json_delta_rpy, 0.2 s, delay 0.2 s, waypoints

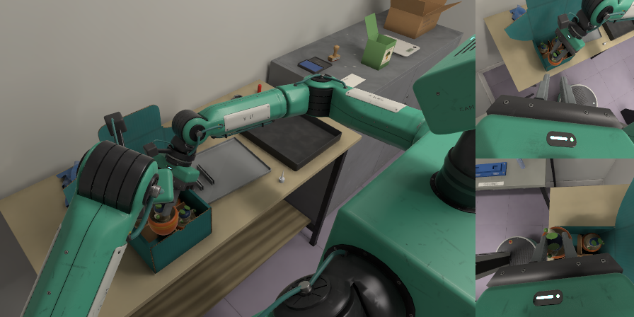R 544 210 233, -12 56 -82, 98 20 0, 30. L 430 295 433, 48 -33 -82, -56 -83 1, 22. Base. Camera 31 467 906, 52 -52 -68, -68 -74 4

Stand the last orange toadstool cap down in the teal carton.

{"right": {"position": {"x": 35.0, "y": 8.6, "z": -30.0}, "rotation": {"roll": -0.2, "pitch": -0.1, "yaw": -0.1}, "grip": 0.18}, "left": {"position": {"x": 0.0, "y": 1.2, "z": -0.2}, "rotation": {"roll": -0.2, "pitch": 0.2, "yaw": 0.2}}, "base": {"forward": -0.1, "left": 0.2, "turn_left": 0.0}}
